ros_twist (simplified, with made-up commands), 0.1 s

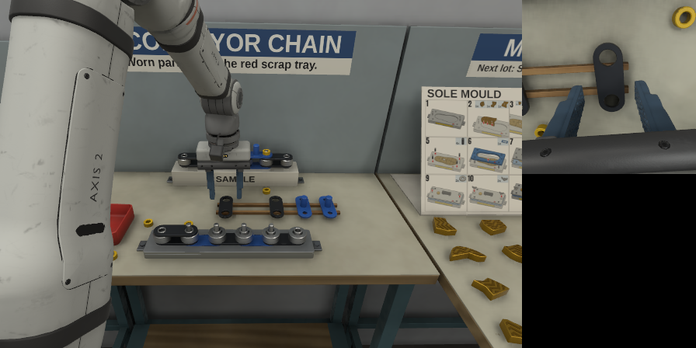R 547 -110 49, 0 0 -100, -5 100 0, 50. Camera -73 -183 457, 87 -1 -50, 0 -100 2

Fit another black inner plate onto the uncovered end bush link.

twist: {linear: {x: 0.000, y: 0.003, z: -0.063}, angular: {x: 0.00, y: 0.00, z: 0.00}}
gripper: {position: 0.050}
